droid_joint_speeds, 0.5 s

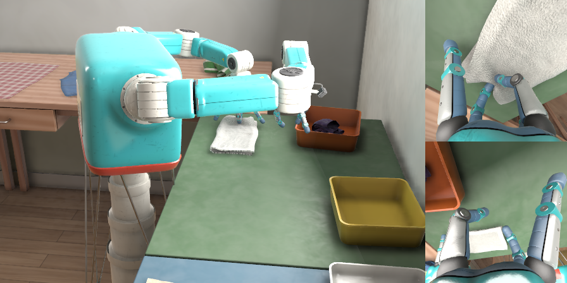R joints 90 34 -71 87 92 -92 -117, 485 -74 923, 0 1 -100, -99 -13 0, 37, tips 0 -26 123, 94 0 110, 0 25 123, -96 0 108. L joints 66 54 -64 113 -102 90 -45, 423 209 825, 2 1 -100, -43 -90 -2, 4, tips 0 5 121, 81 0 120, 0 -12 123, -84 0 117. Torso joints 376. Base. Camera -156 -1454 1545, 25 87 -42, 96 -28 0

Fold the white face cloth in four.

[0.00, 0.00, 0.00, 0.00, 0.00, 0.00, 0.00, 0.71, 0.000, 0.000, 0.000, 0.000, 0.000, 0.000, 0.000, 0.000, 0.000, 0.000, 0.000, 0.000, 0.47, -0.27, -0.17, 0.13, 0.14, 0.33, 0.51, 1.00, 0.000, 0.000, 0.000, 0.000, 0.000, 0.000, 0.000, 0.000, 0.000, 0.009, 0.000, 0.005, 0.000, 0.000, 0.000, 0.000]
